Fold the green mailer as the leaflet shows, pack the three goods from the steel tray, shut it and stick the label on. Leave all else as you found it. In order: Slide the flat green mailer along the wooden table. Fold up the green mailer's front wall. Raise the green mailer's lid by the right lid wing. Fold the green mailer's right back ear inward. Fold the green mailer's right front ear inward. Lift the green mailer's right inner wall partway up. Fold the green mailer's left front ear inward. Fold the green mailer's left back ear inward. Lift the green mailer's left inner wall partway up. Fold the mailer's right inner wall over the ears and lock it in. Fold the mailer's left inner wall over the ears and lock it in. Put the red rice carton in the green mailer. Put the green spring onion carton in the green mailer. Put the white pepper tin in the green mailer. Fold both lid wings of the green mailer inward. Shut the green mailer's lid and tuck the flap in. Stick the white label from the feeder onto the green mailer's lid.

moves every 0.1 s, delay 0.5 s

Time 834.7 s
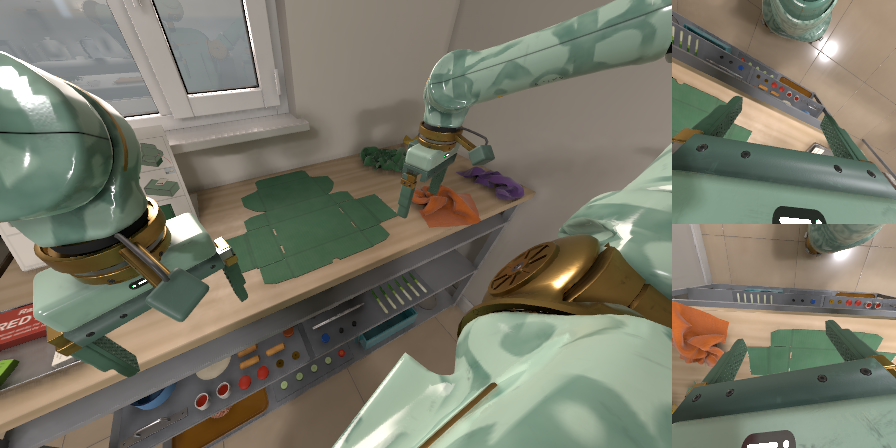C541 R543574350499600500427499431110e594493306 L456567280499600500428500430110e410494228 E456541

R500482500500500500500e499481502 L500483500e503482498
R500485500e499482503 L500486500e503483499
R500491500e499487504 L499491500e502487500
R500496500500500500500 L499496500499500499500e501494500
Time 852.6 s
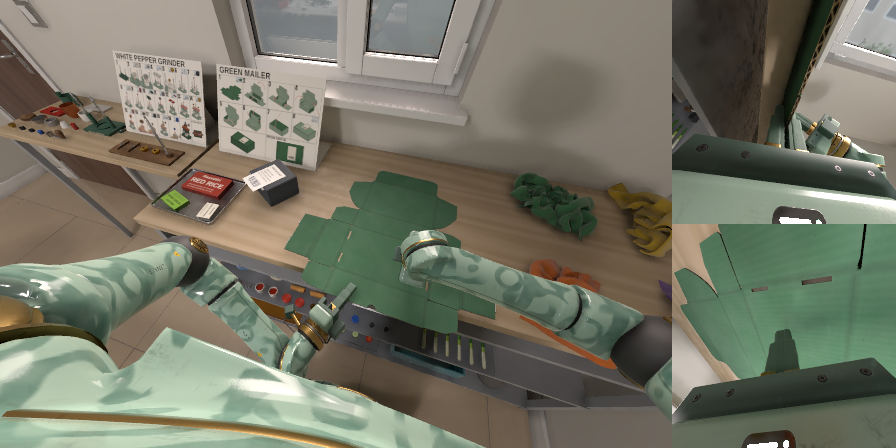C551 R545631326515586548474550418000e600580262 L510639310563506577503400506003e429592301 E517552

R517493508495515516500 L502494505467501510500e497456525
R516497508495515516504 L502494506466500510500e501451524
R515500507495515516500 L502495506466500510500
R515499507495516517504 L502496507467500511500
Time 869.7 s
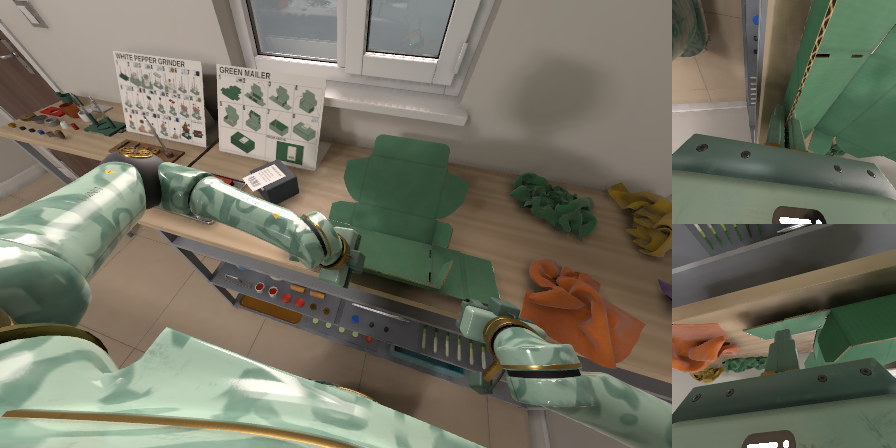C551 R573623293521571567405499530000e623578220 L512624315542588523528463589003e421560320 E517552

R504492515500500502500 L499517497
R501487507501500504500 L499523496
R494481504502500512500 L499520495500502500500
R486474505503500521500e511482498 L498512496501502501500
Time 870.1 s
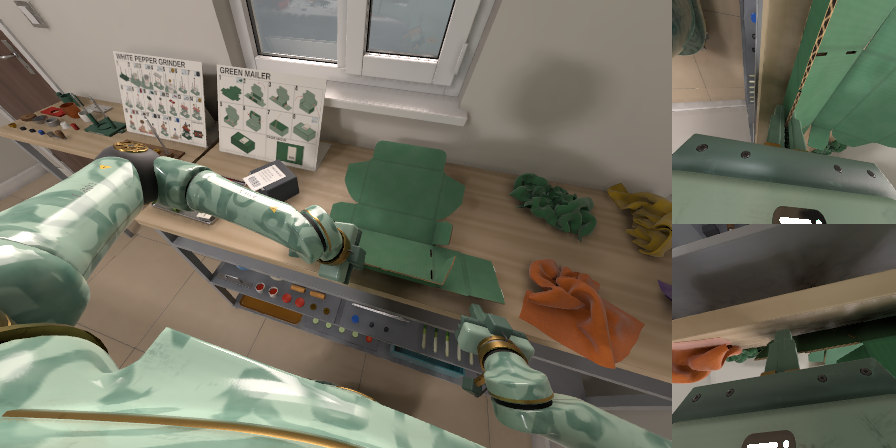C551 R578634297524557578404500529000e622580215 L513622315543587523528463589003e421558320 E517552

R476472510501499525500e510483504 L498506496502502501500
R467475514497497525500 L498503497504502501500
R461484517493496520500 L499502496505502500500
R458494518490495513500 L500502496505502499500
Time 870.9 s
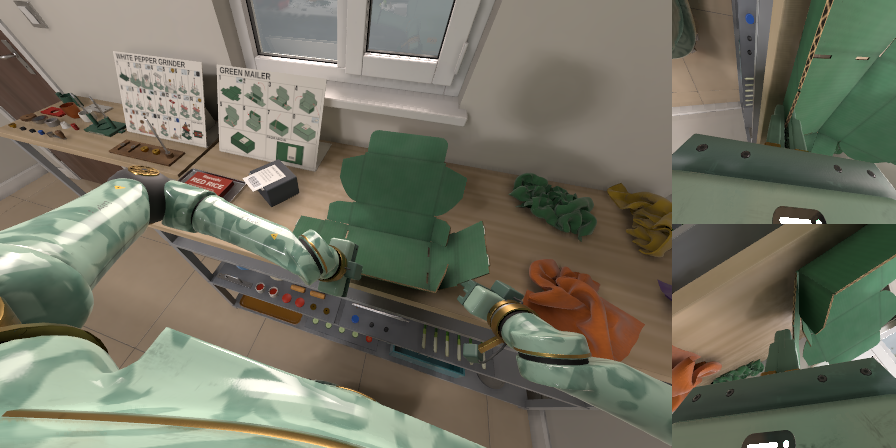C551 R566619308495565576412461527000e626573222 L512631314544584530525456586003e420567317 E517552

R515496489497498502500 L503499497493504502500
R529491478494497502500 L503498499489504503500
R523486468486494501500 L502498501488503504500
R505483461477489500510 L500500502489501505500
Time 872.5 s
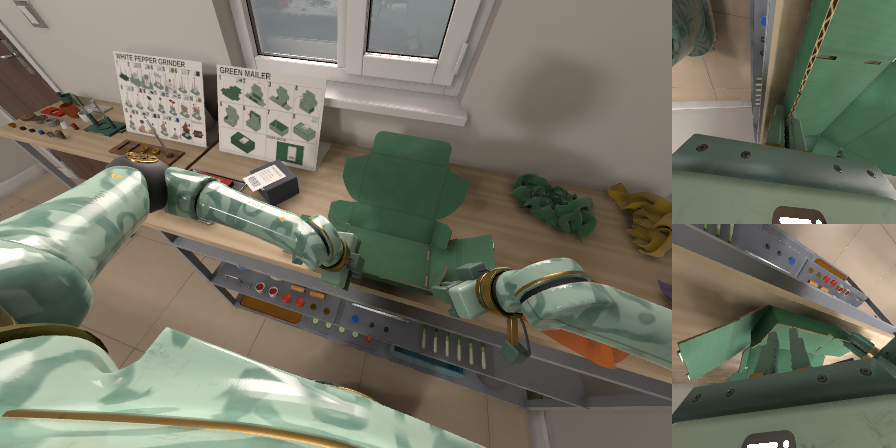C551 R551615299479589541414502450016e625564240 L513631315542589517529469591003e422562319 E517552

R486512507505477491500
R488524511503487495500
R491528511501494497500
R493523509
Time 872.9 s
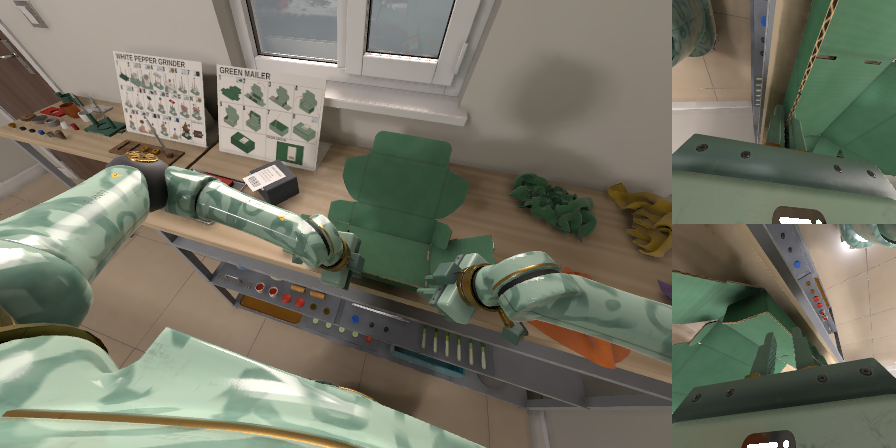C551 R544617301476589539448522417023e622565246 L513631315542589517529469591003e422562319 E517552

R496514506
R498507502500501501477
hold
hold
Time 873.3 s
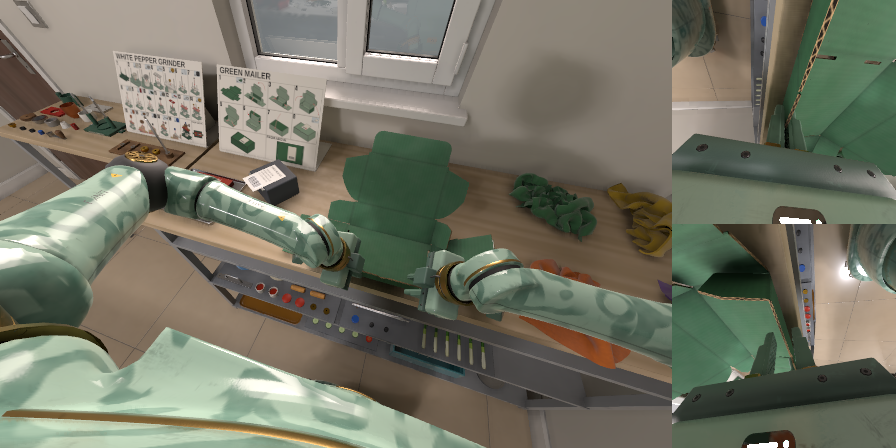C551 R539624304476590537472530409023e618568251 L513631315542589517529469591003e422562319 E517552

R500501499500500500500
hold
hold
R500500499 L500500500500500500519
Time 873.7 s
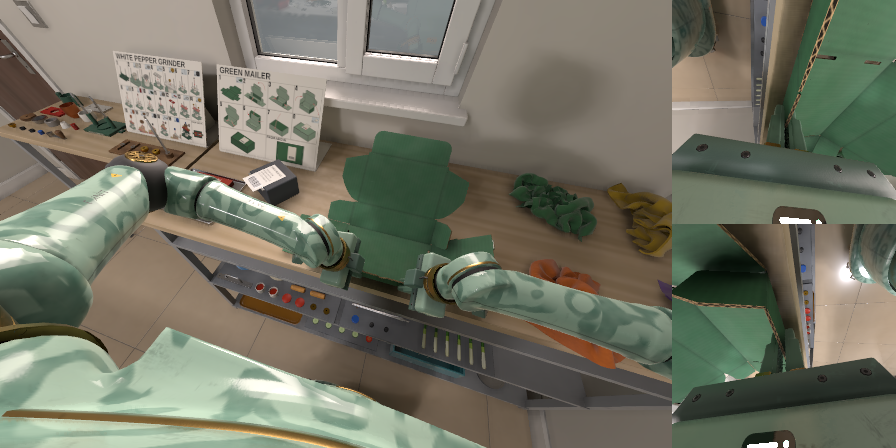C551 R537629307476590538472531409003e615571252 L513631315542589517529469591003e422562319 E517552

R500499500500500500500 L499498499
R500498500 L495490498
L491482496500498501500
L484476496497492499500
L479475496494484497495
L478484499492475496500
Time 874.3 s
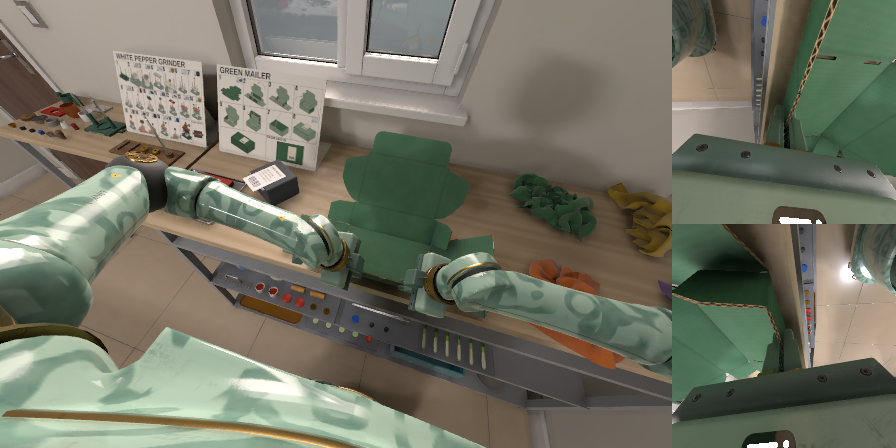C551 R537629307477590538472531409003e615572252 L513631315542589517529469591017e422562319 E517552

L479495501490470495493
L480499502489468495500
L479500502488467495496
L480500502489467494500
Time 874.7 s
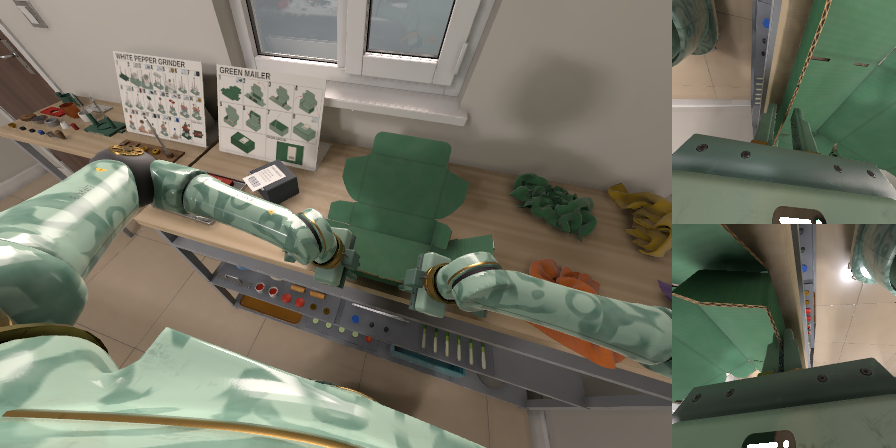C551 R537629307476589538472531409003e615571252 L508624313541589517524471593022e417558319 E517552

L480500501489467494500e484500491
L479500501489467494500
L479499502489467495492
L479499501489468495500
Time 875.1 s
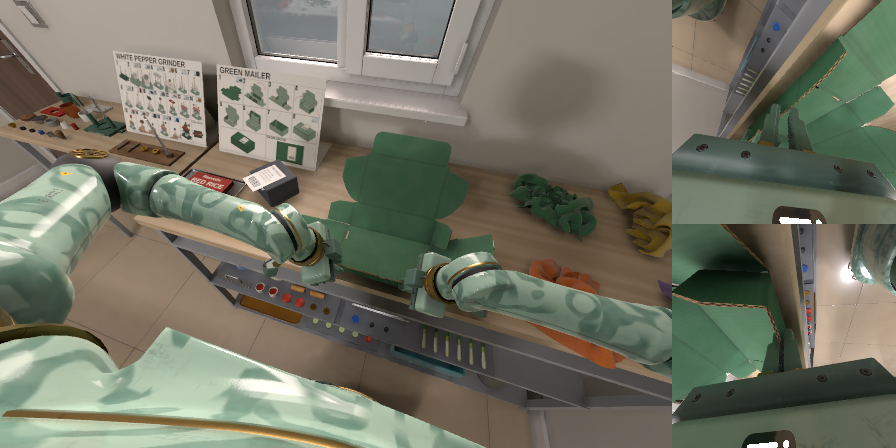C551 R538629307477589538472531409003e615571252 L499620314539589522481484597013e408558315 E517552

L481501501489469494500
L486507503491473495500
L492515505493480497500
L501523509496489498500
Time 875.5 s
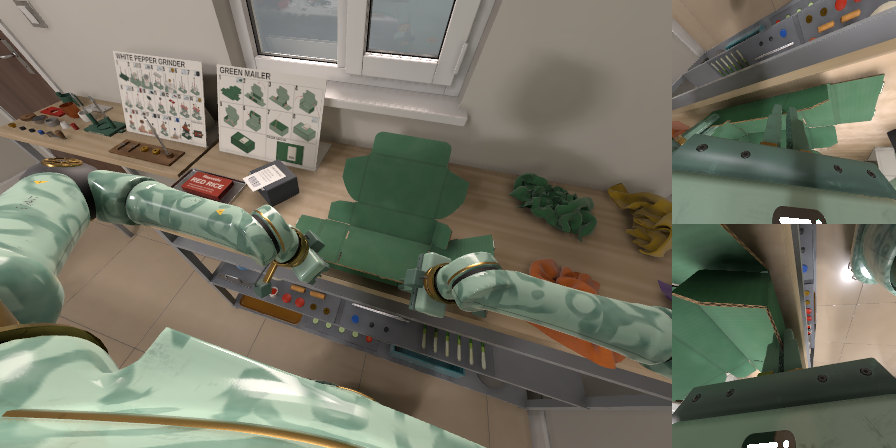C551 R538629307477589538472531409003e615571252 L490620314535590526436503577008e401559311 E517552

L508525512
L510514520
L512499527e513496511
L519493527e519495515
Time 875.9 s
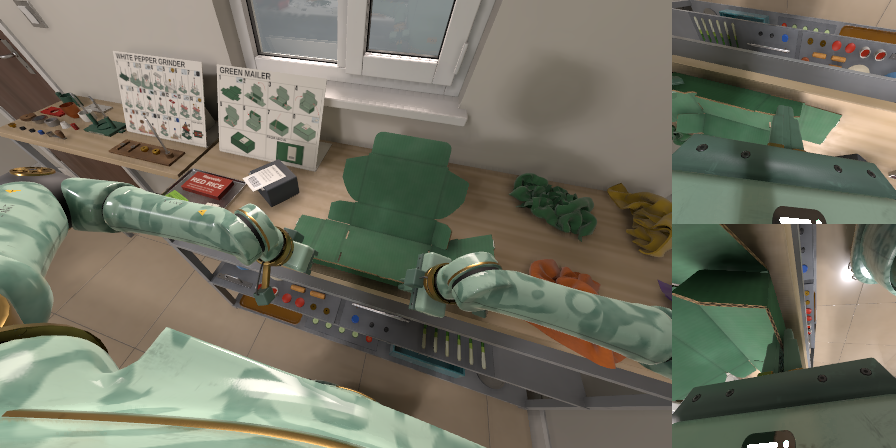C551 R538629307477589538472531409003e615571252 L482621315530592527410518539000e395559306 E517552

L526493522e526499516
L532494512501500501500
L534495503
L532498491501500504500
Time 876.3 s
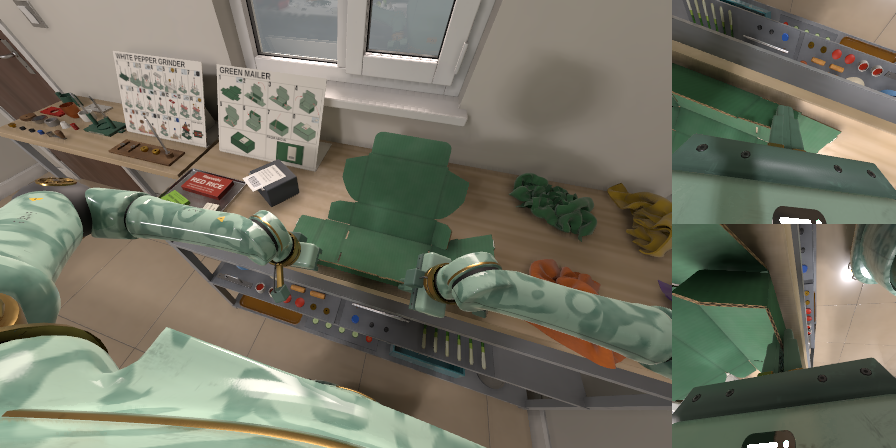C551 R538629307477589538472531409003e615571252 L484630321529592526407521529000e398564307 E517552

L526498483500500507500
L512487481500500507500
L496474487500501504500
L484471507499501498500
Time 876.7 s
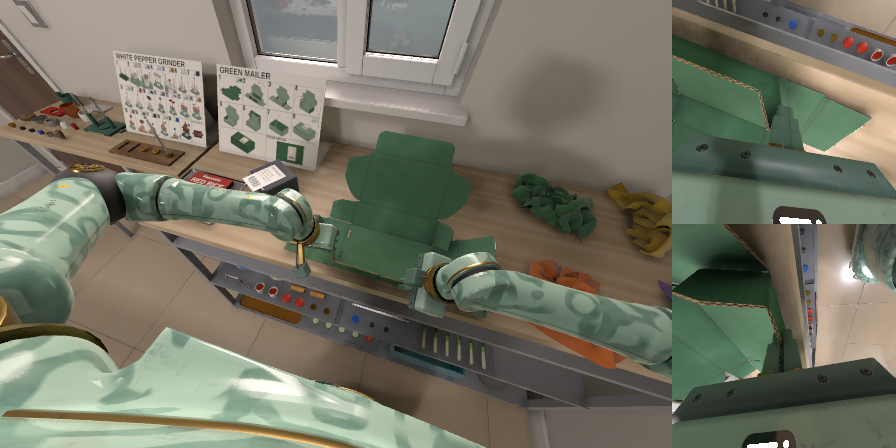C551 R538629307477589539471532410003e615572252 L495627330528592526407520529000e409563314 E517552

L478476528498500493500
L478488545497499490500
L481499555497499488500
L483504559497500487500
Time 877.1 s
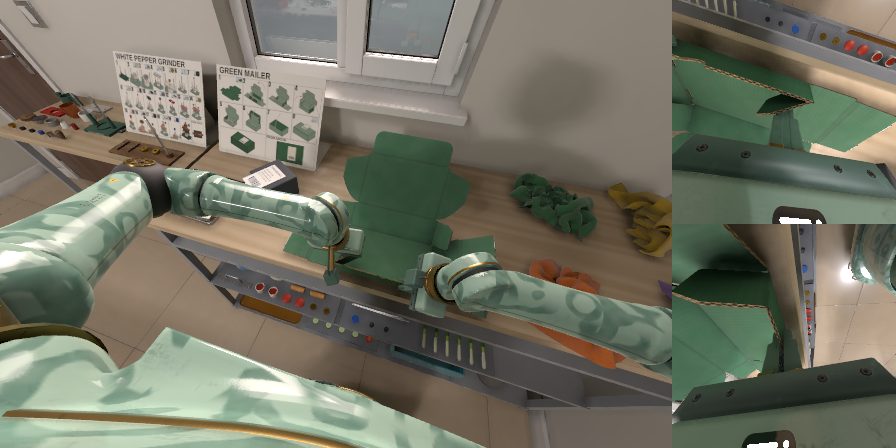C551 R537629306476589538472531409003e615571252 L505625325521594527405513529000e422563319 E517552

L484506560498500487500
L489512559498500487500
L496519558498500489500
L502526555499499491500
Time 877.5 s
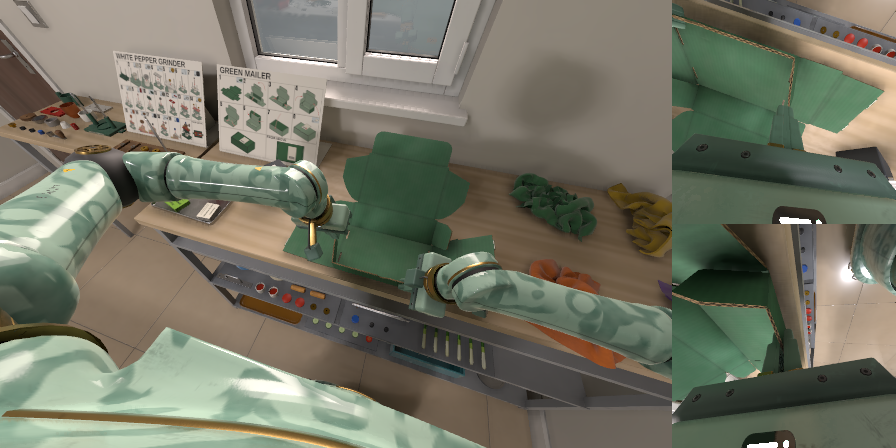C551 R538629307477589538472531409003e615571252 L497616338530592524407523528000e408558315 E517552

L507529548499499493500
L512530532499499496500
L517529515500500498500
L519525501501500499500
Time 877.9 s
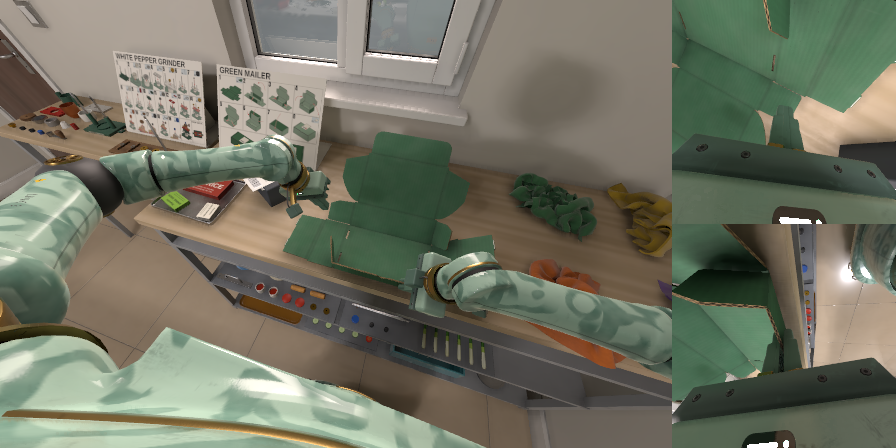C551 R538629307477589538472531409003e615571252 L491619361545587520412540527000e405560313 E517552

L518518492501499499500
L509501484500499498500
L499484477499500497500e472491497
L492479472499500496500
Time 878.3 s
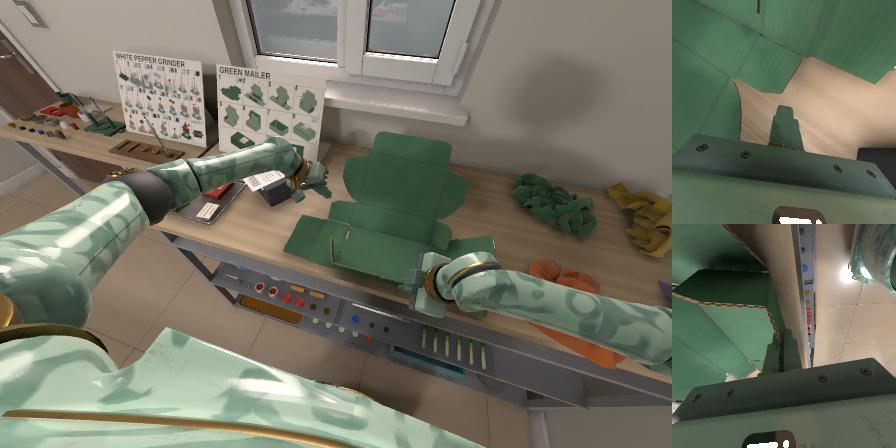C551 R538629307477590538472531409003e615571252 L495632382555582518417550525000e424570316 E517552

L490483469499500496500
L490491468502499500500
L492497467505498504500
L500498467508498509500
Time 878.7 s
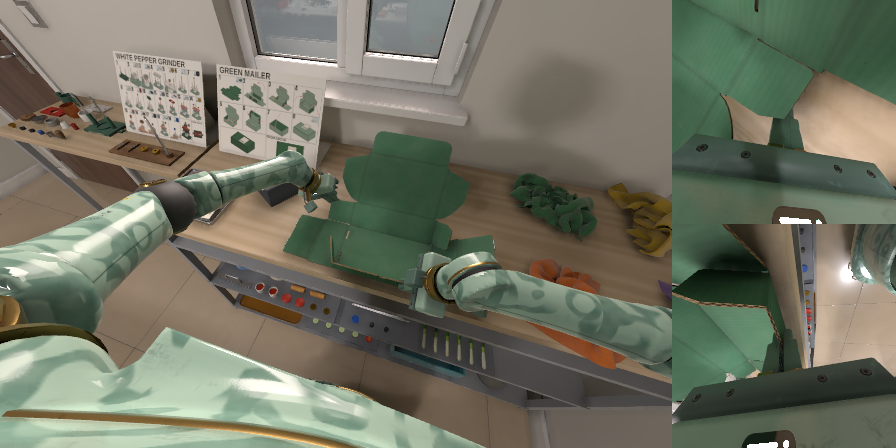C551 R537629307477589538472531409003e615571252 L500637379556581518418551525000e425572316 E517552

L508497470510498513500
L518494478511497514500
L525492486510497512500
L531492496508498509500
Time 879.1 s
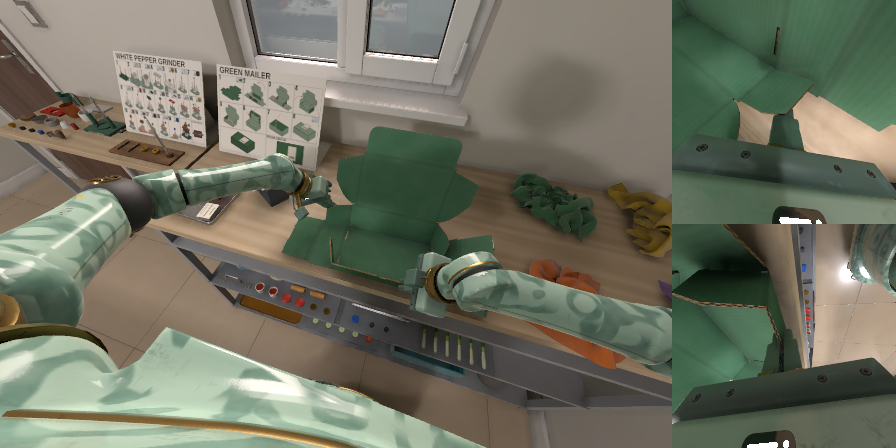C551 R538629306476590537473531409003e615571252 L497630366559579520419554525000e410568312 E517552

L534494504506499506500
L533499510
L529502511
L510489503500500501500
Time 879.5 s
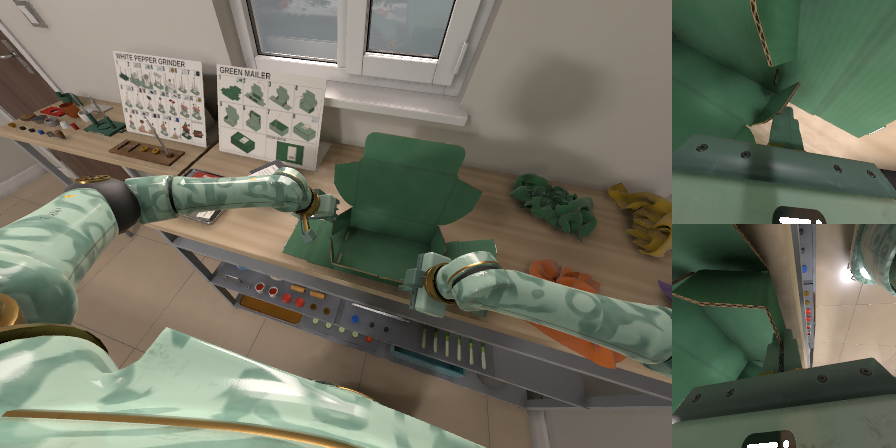C551 R538629307477590538473531409003e615571253 L499628354544583533411536528000e409567312 E517552

L490474493
L483472489
L486479491
L493489496
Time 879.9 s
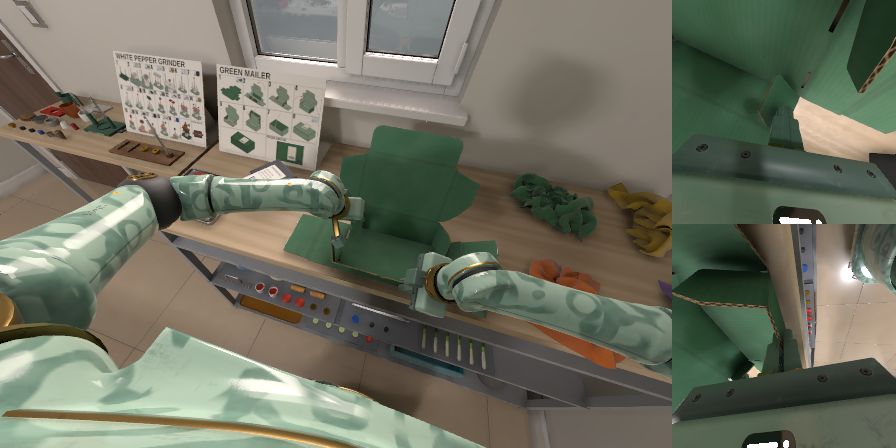C551 R538628307477589538472531409003e615571252 L513626355535584542407525529000e424570317 E517552

hold
hold
hold
L499499499
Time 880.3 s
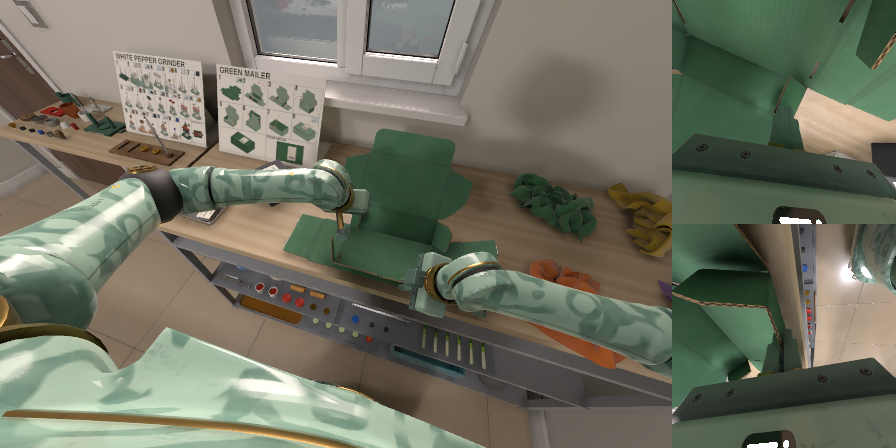C551 R538628307477589538472531409003e615571252 L512619354535584542407524529000e423566318 E517552

hold
L496499500
L487499502499500499500
L474499504e475492494
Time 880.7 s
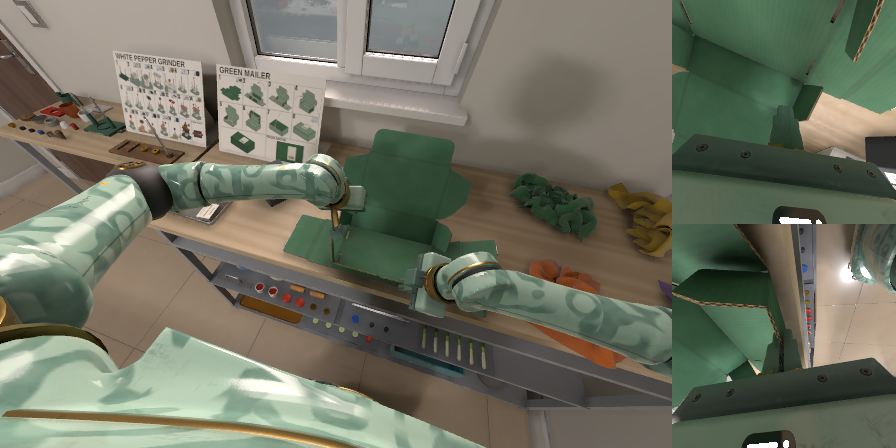C551 R537628307477589538472531409003e615571252 L510616353535584542407524529000e421565318 E517552

L459499505499501499500
R500498500 L450500499500501500500
R500495499502500500500 L450503482504500503500
R500493499503500499500 L458507465509499506500
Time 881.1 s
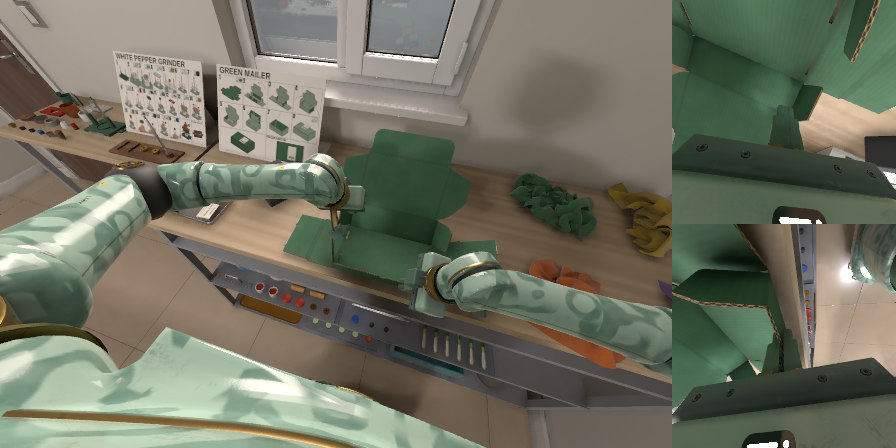C551 R537628307477589538472531409003e615571252 L510616353535584542407524529000e420565318 E517552

R500492499503500499500 L470510452513499509500
R500490500503500499500 L478513447515498509500
R500489500503500500500 L480519450518497507500e494526482
R500488501502500500500 L481526461520497504500
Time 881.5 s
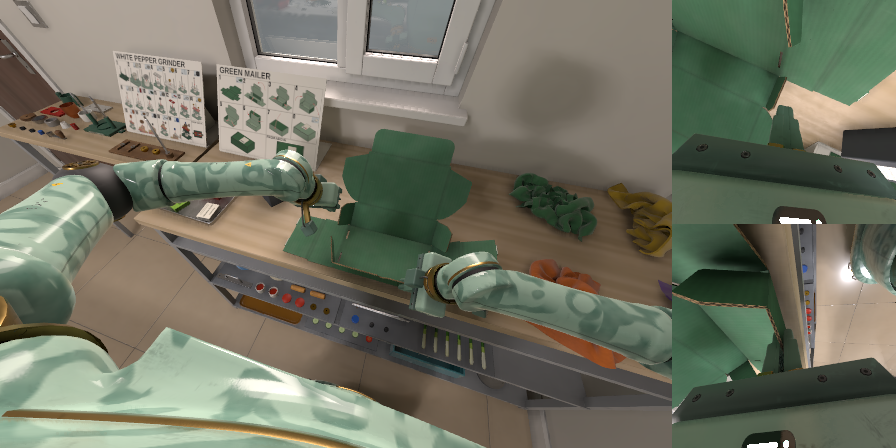C551 R538628307477590538472531409003e615571252 L494615354536584540408525529000e405561312 E517552

R500486502 L485535478520498499500
R499487502501499500500 L490536497517499497500
R500492502 L498525513511501497500
R500498501 L505512524505501498500e508501507
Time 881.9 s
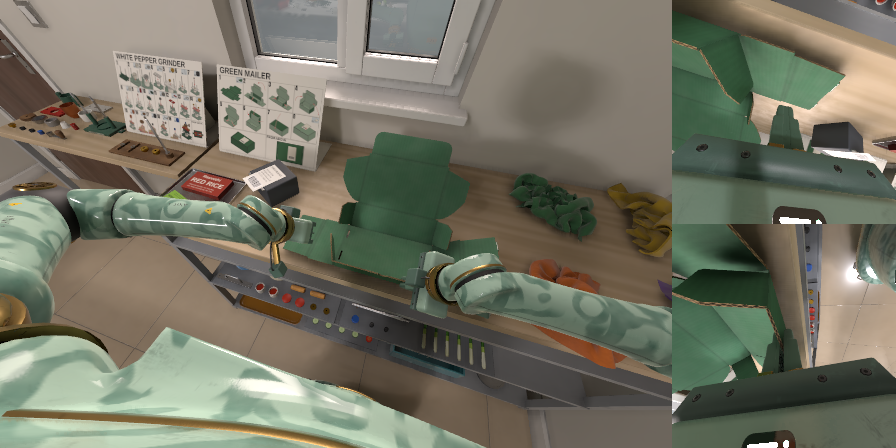C551 R538625307478588542473536411003e616571252 L479620335526579555405510531000e393565303 E517552

R500504499e500499500 L508502527e510496512
R499511498 L507496522
R499519497 L504492512500500499500
R499523495 L504486503498500495500
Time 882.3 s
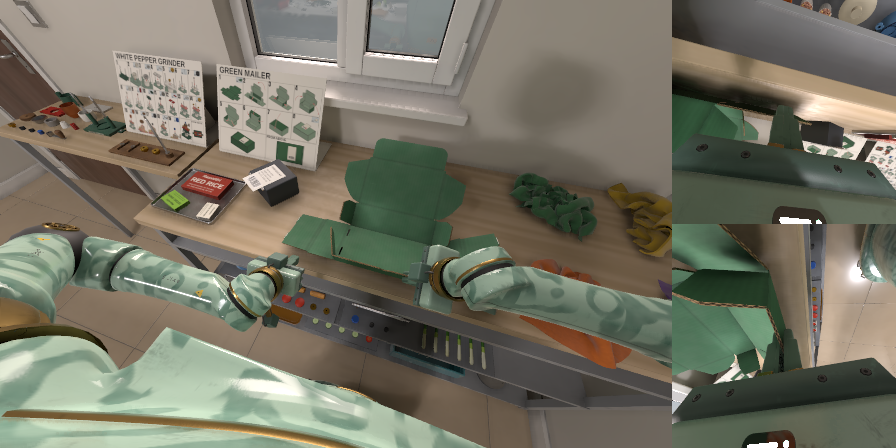C551 R538619307479587544473538411003e616568253 L472633325523561575404500529000e392576294 E517552

R500518495500499500500 L508478498493500486500
R500511496500499498500 L515473495489501480500
R500507496501499497500 L526473493485502480500e494482506
R500504496503499497500 L536477492483504483500e506487514
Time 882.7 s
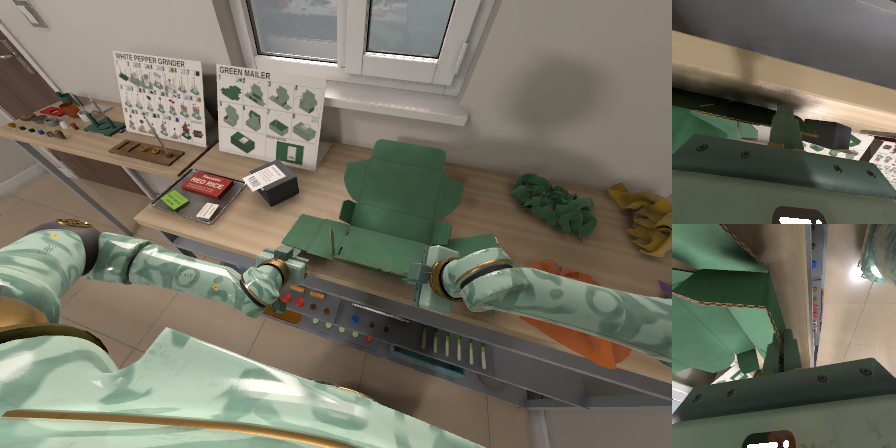C551 R538621307479587544473538412003e616568253 L474636335525558578405500530000e395575297 E517552

R500502497504498497500 L544485491483505490500
R499502497504498498500 L545495490486505497500
R497501496504497499500 L542503491491504502500
R497500496503497499500 L532507493494503505500e534508518
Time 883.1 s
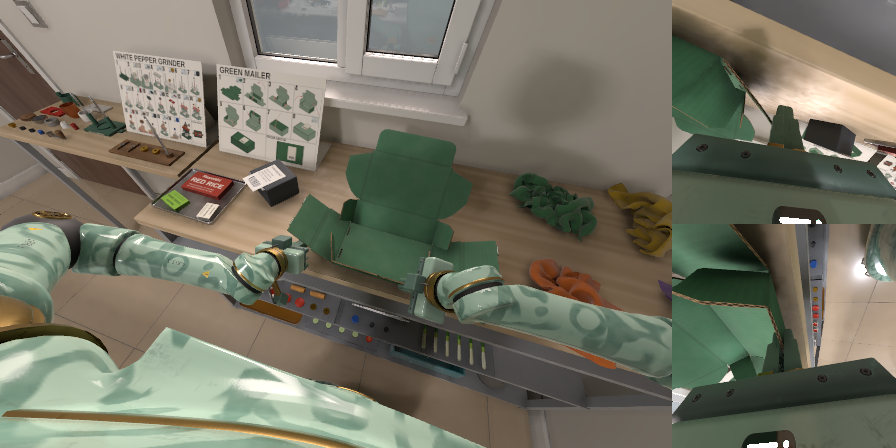C551 R537628306478586547472540413003e615573250 L478627335535559572406520529000e391571297 E517552

R497500497 L517506496496502504500e520501511
R497500499496497502500 L499503500497502501500e500495502
R497499501489496504500 L481497502496502500500
R498498503482496506500 L468493499493502501500
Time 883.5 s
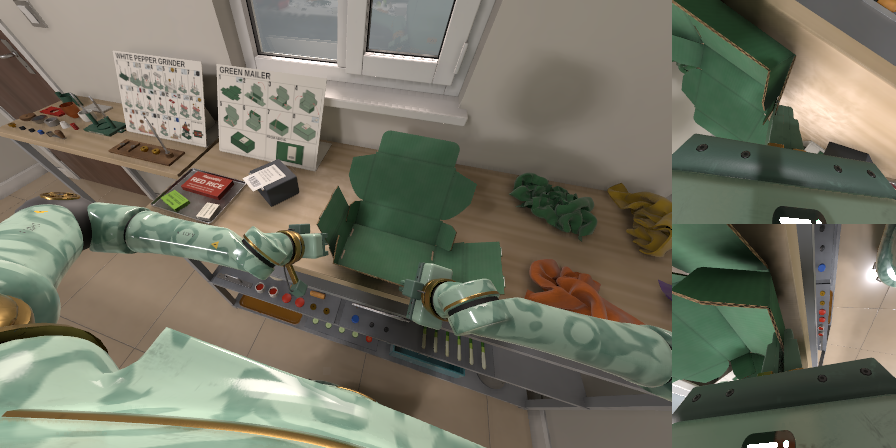C551 R538629306482583553472547416003e615576249 L495621331549568555413541527000e398568305 E517552

R500498506474498508500 L466489490490504506500
R501498507471499509500 L472488481487509511510
R501497507477499508500 L484488479486516515508
R501497506485500505500 L496489483489523517515
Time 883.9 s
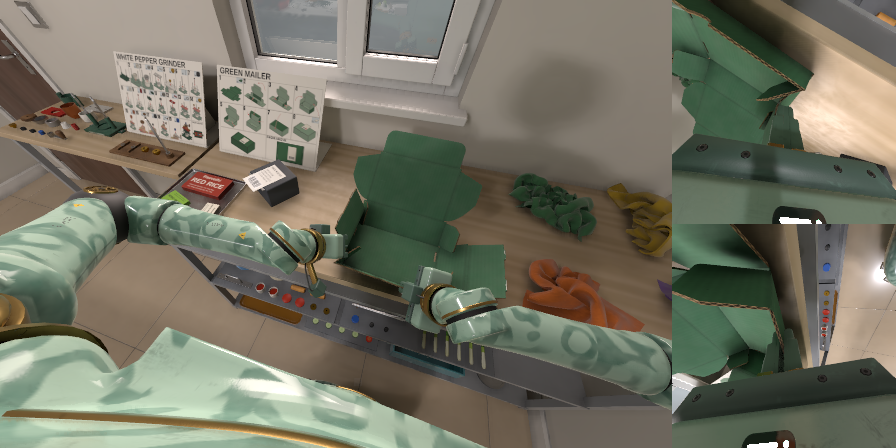C551 R538629306483582555472549417003e614576248 L502622330547573550412538528000e405570309 E517552

R501498503493500502500 L505491495495529515500
R501499500498500501500 L509493505499533513510
R500500500 L510494509502534512500
L510494510503533511509
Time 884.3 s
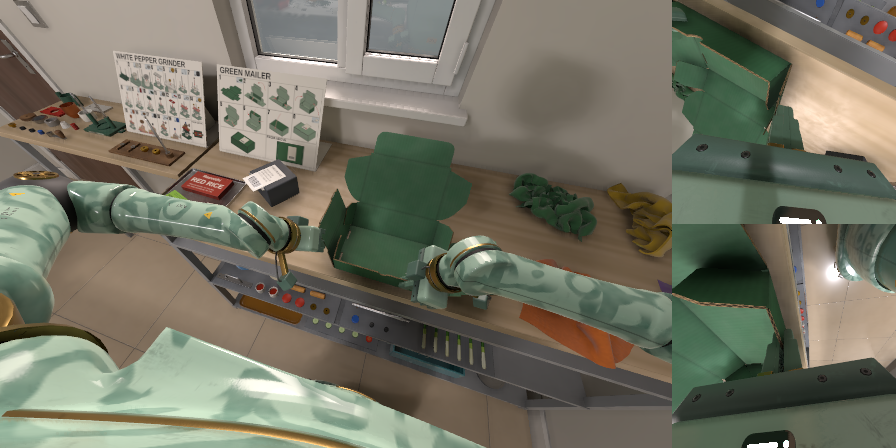C551 R538629308472593524471515406003e615567256 L489618326544582537411535529000e394559306 E517552

L510494510502533511500
L510494511502533511510
L510494511503533511500
R500500499 L509494511503533510510
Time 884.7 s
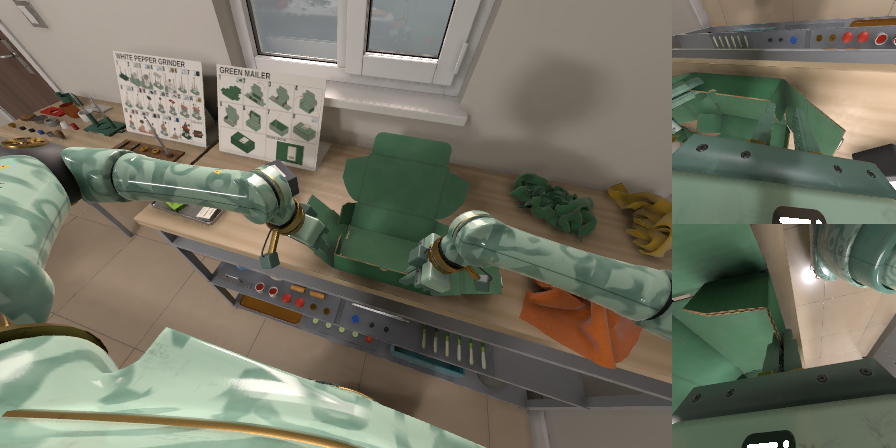C551 R539628309468594511471501404003e613565259 L490614324533594511427518566025e403549315 E517552

L509494512503533510500
L510495517503532510508
L512497526503529510500
L513500537503523507500
